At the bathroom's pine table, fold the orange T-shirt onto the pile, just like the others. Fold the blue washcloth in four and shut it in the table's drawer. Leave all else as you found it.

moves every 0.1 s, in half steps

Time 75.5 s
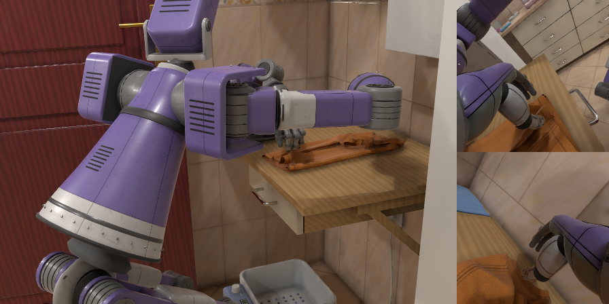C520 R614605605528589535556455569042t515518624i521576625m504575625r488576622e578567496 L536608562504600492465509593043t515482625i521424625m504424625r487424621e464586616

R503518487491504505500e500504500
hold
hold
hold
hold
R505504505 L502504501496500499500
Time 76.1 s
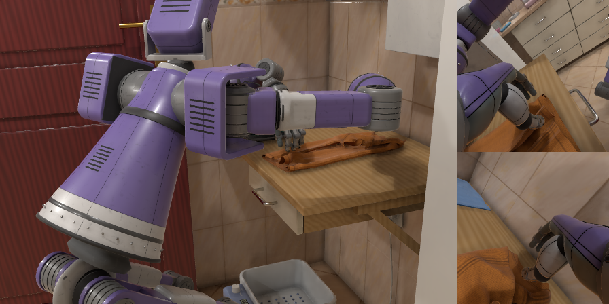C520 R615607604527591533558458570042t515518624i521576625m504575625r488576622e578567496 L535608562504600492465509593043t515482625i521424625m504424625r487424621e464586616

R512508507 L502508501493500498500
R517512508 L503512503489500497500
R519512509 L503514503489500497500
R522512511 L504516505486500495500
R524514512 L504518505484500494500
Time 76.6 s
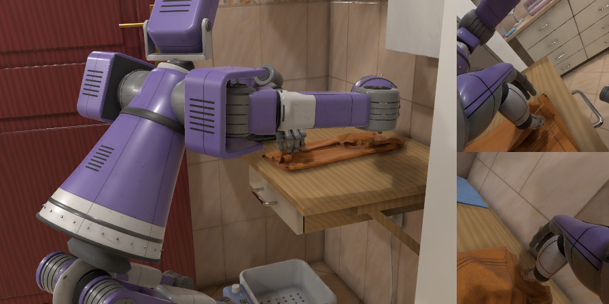C520 R619610606527591533557458570042t515518624i521576625m504575625r488576622e578569500 L536611563506598482466519592043t515482625i521424625m504424625r487424621e462591615

R524516512 L504518505484500494500
R524516512 L504518505486500494500
R519518509500502500500 L503518503486500495500
R510520506 L503516503486500495500
R503520503 L503512503488498495500
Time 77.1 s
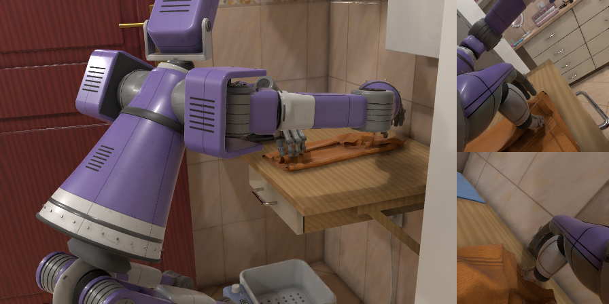C520 R624614609527591532558458570042t515518624i521576625m504575625r488576622e577571504 L538616563511594469467533588043t515482625i521424625m504424625r487424621e458598613

R502516499 L502510501491500496500
R500510500
hold
hold
hold
R500500500 L500502500
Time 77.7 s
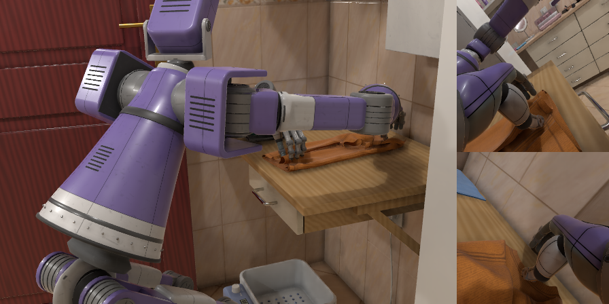C520 R624617609527591532558458570042t515518624i521576625m504575625r488576622e576572505 L538617563513593465468537587043t515482625i521424625m504424625r487424621e458600612

R500502500
L500504500
R501502502
R501502502
R501504502 L502502499
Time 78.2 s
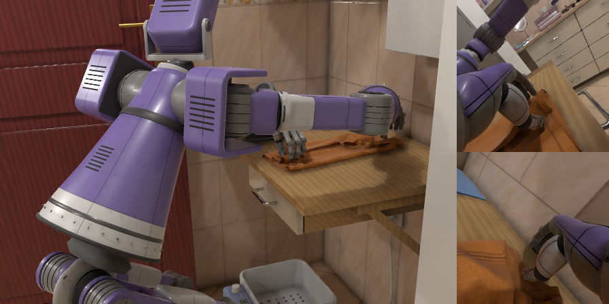C520 R624617609527591532558458570042t515518624i521576625m504575625r488576622e576573505 L538617563513593465468537587043t515482625i521424625m504424625r487424621e457600612

L501504498
R502502499
R502502499
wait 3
L500502500
R500502500
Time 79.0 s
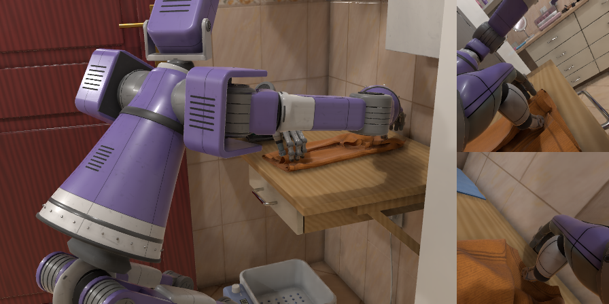C520 R625618609527591532558458570042t515518624i521576625m504575625r488576622e576573505 L538618563513593465468537587043t515482625i521424625m504424625r487424621e458601612

R501504502
L500502500t501501500
R501502502
hold
R502504493500502500500t501499500 L497504503
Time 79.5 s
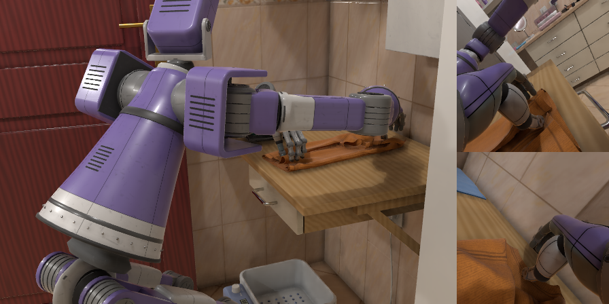C520 R625618610527591532558458570042t515518624i521576625m504575625r488576622e576573506 L538618563513593465468537587043t515482624i521424625m504424625r487424621e458601612

R503504481500506500500 L492504508498498499500
R505506472500512500500 L487504514
R506506469500514500500 L486504516500496500500
R507508467500516500500t499497501 L488506516
R509508464500516500500t498496501 L488508518500496500500t500504500
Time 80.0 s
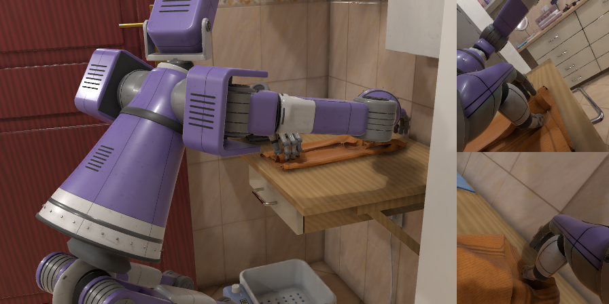C520 R626619602530590530566457562039t517522624i521576625m504575625r488576622e577575501 L535618567514593465466538586039t515479624i521424625m504424625r487424621e454601613

R508510462498516501500t498495501 L488508518t500505500
R506510461498518501500t498493501 L487508520500496500500t500507501
R505510459498520501500t497491501 L487508522t500509501
R504512455500520500500t497490501 L488510524499496502500t500510501
R503514451499520498500t496489501 L490510525499496502500t500512501
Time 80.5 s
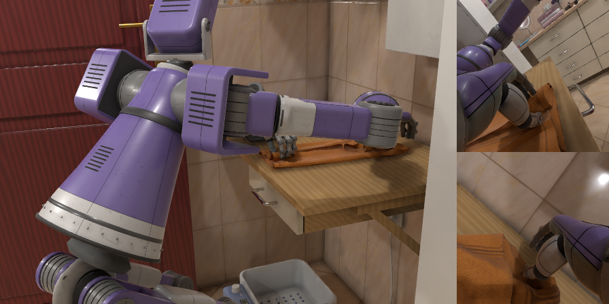C520 R627619592535590525575457551038t517523624i521576625m504575625r488576622e578576494 L532619572515593465463538585037t515476623i521424625m504424625r487424621e449602615

R503514449498522499500t496488500 L490510525t500513502
R500516448498524501500t496487500 L491512527500496500500t500515502
R498516449498522501500t496486500 L493512529t500516502
R495516445498524501500 L496514530500496500500t500518502
R495518443496524501500t495485501 L498514530501496502500t500519501
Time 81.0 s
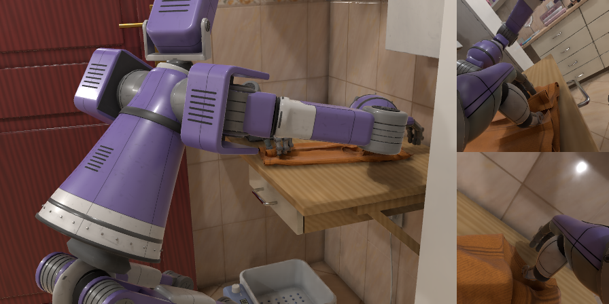C520 R626619578539590517584457534039t516522623i521576625m504575625r488576622e578577487 L531619579517593466461538584036t517475624i521424625m504424625r487424621e446601616

R491518444496524501500t495485501 L498514532501494502500t499520501
R490520443496524501500t495484501 L501514533t498522501
R492520455498520501500t495483501 L501516527498496501500t498522501
R497520474 Lt497523501
Rt494482501 Lt496524500
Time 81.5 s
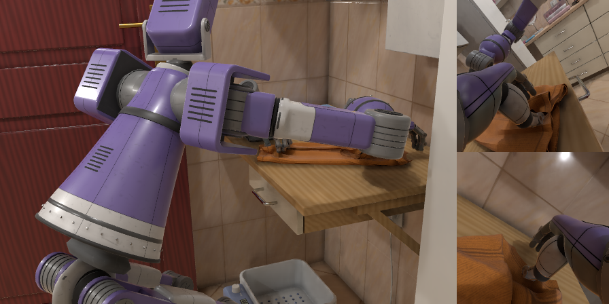C520 R623619568541590512588457521039t516521624i521576625m504575625r488576622e578578482 L531619584518592466458538582038t517477624i521424625m504424625r487424621e445601617

Rt494481501 Lt496525500
R501520498 Lt496525500
Rt494480500 Lt496526500
R499520496t494480500 L500516508t495526500
R495516491494500500500t494480500 L497512513501500502500t495527499
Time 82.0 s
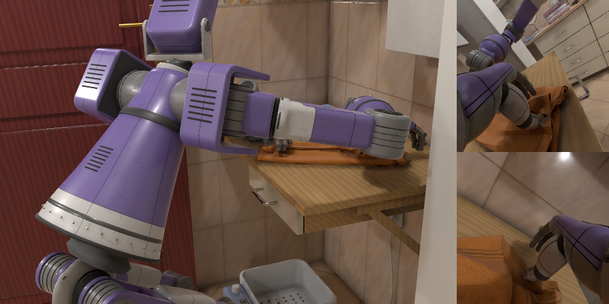C520 R623618568541590511588457521041t515520624i521576625m504575625r488576622e578578482 L530618584517593467458538583041t515481624i521424625m504424625r487424621e445600617

R490512478492506500500t494480500 L500510521
R485512461494514500500t495480500 L503512526500498500500
R482516449496518501500 L506514529498496501500
R481518447497514505500t497485499e498494471 L507516531498496501500t499517499
R479518448496510507500 L509516531498496501500t500514499
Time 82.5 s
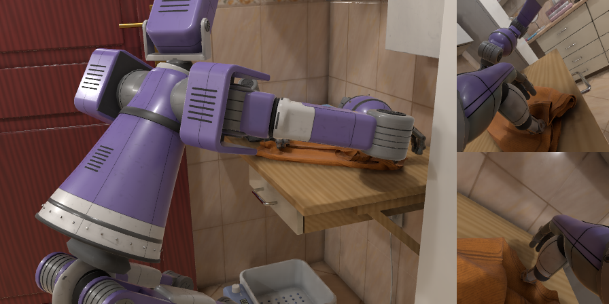C520 R619617557540591505591460512047t514513625i521576625m504575625r488576622e577577477 L531618590518593467456537582049t514488625i521424625m504424625r487424621e445599618

R477518446496508507500t497487499 L512516528500496500500t499512499
R475518447496508507500t497489499 L514516527500494500500t499511499
R476518451496508507500t497491499 L516516527t498510499
R475518453496508507500t497492499 L518516526498496501500t497509500
R473516454496506507500t497493499 L519514522498496501500t496508500
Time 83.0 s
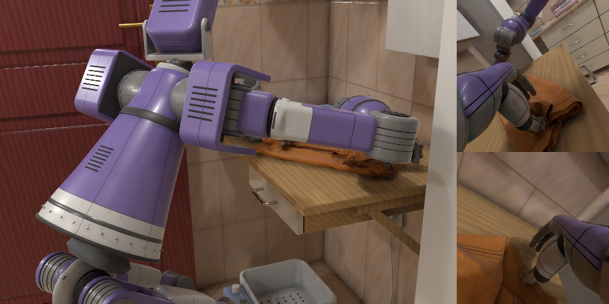C520 R611618545534594501594466506047t515514624i521576625m504575625r488576622e576575468 L535618597519593468452537580046t517485624i521424625m504424625r487424621e448597618

R471514456496506507500t497493500 L518512520500496500500t495508500
R470514459498508507500t497493500 L520512519500496500500t495507500
R470514460498508507500t497495500 L520512519499496498500t495507500
R471512462498506507500t497495500 L521512517499496498500
R471512464498506507500t497495500 L523510514t495507501
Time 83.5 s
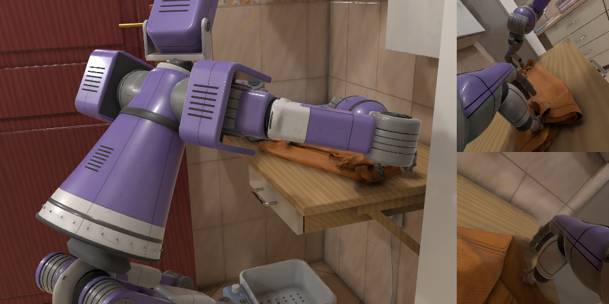C520 R603619535528596499596472500046t515515624i521576625m504575625r488576622e574573461 L540618601520593469450537578043t516483623i521424625m504424625r487424621e452596617

R472512466498506507500t497496500 L522510513498496501500t495507501
R471510469498506507500e495490481 L522510511
R472510473497504505500t497496500e496490485 L520510511499496498500t496506501
R472510474497504505500t497497501 L519510509499496498500
R473510476497504505500t498497501 L519510507
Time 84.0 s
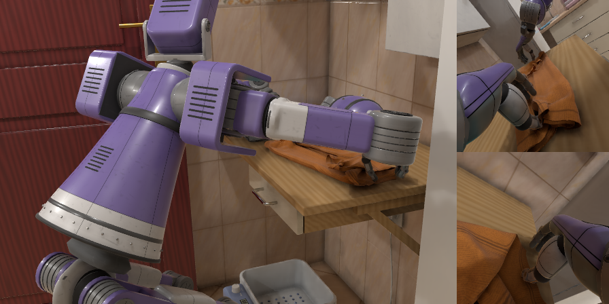C520 R596619528524597498597476495044t514517624i521576625m504575625r488576622e573571456 L544618603521593469447537577042t515481624i521424625m504424625r487424621e456595616

R475508478499506504500t498497501 L521510507500498500500
R478508479499504504500 L520512505500498500500
R481508483497502505500 L516512504500498500500
hold
Rt498496500
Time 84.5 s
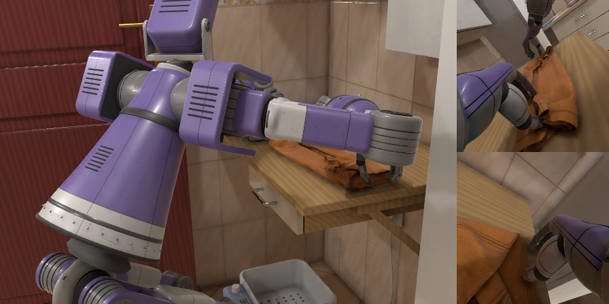C520 R591619524520598497598479493043t514518625i521576625m504575625r488576622e572571454 L548618604521593470446536576042t515481624i521424625m504424625r487424621e460593615

L502510501t497508501
Rt499496500
Rt499494500i500502500m500502500r500502500 Lt497510501i500498500m500498500r500498500
R500494500500500500500t499493500 L502498501t497511501
R500478500 L502482501t497512501e495488505
R502462501t499497500 L500468500t498510500
R500454500t501503500 L498458501499498498500t500504500
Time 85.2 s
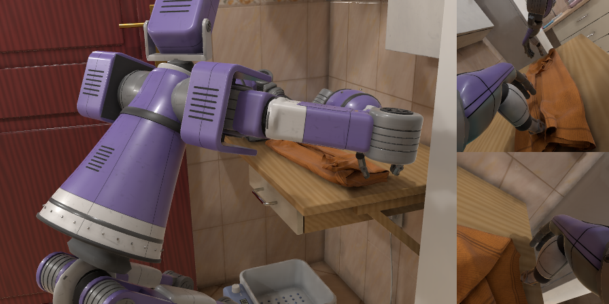C520 R591614524520598497598480493051t514512625i521577625m504577625r488578622e572569453 L548614605521593470446537576055t512492625i521422625m504422626r487422621e460591616

R497458505500498500500t501504500 L496468499500492500500t502495499
R497464511500494500500 L493484498501484502500t503493500
R494474524498486501500 L491494496499480504500t502493500
R491486534498480501500 L489496497501478504500t501496500
R490492540501476502500 L489496497501478504500
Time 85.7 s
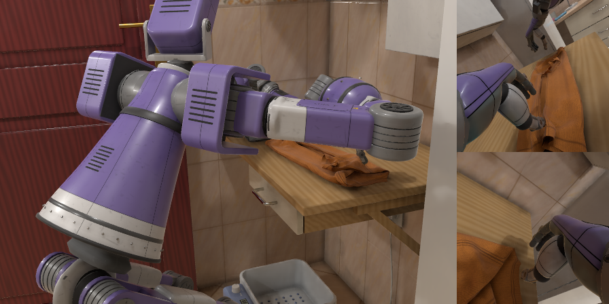C520 R589607530520598498598480504047t515515625i521577625m504577625r488578622e573568456 L546610604523594475434534567047t515485625i521422625m504422626r487422621e453591619

R489492542501476502500 L489494497502476506500
R488492545501474502500 L489494497502474506500
R486492547501472502500e507494517 L487494497502474506500
R486490547501470502500 L487494497502472506500
R487490549501470502500 L486492495502472506500
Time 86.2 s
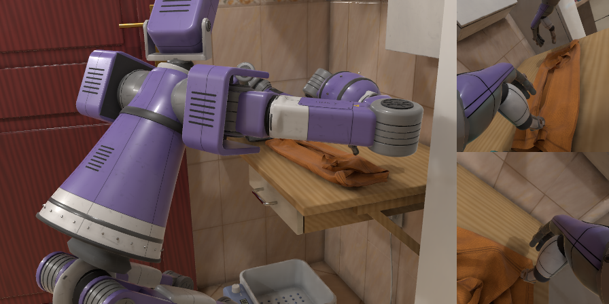C520 R586604542518598503594482528047t515515625i521577625m504577625r488578622e574568460 L543608604523596482418529549047t515484625i521422625m504422626r487422621e444591621

R487490551499470502500 L486494495502472506500
R486490554501468502500 L487494497502470506500e468484511
R486490554501468502500 L487492497502468506500
R484490556501468502500 L486492495502468506500
R485488558501466502500 L486492495502468508500
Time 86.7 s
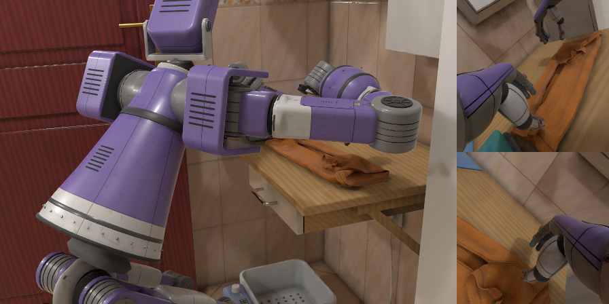C520 R582602557515599507582484554047t515515625i521577625m504577625r488578622e576568467 L539606603522597490406524524047t515484625i521422625m504422626r487422621e437588624

R485488558501466504500 L484492496502468508500
R485488558501466504500 L484492496504466507500
R485488558501466502500 L484494496502466508500
R485490558501466502500 L486492495502468508500
R485490558501466502500e505494532 L486492495502468508500
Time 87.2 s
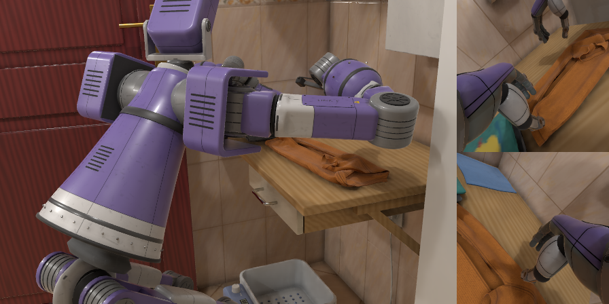C520 R578599573509599511562486577047t515515625i521577625m504577625r488578622e578569475 L535604602517599499402517495047t515484625i521422625m504422626r487422621e435585625

R486496554499464502500 L487492497502466506500
R484504548498464501500 L487496499501464504500
R485510544498466501500 L490500501499466504500
R485510544496466501500 L492502500497466505500
R485508544496466499500 L492504502497466505500
